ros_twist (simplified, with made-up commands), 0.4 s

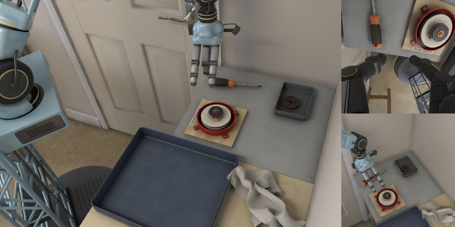R 690 -90 150, -8 -10 -99, -64 -76 12, 46, tips 0 -36 176, 30 125 157, 0 33 178, -30 125 157. Base. Camera 276 -908 936, 19 65 -74, 90 -42 -14

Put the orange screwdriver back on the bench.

finished: true
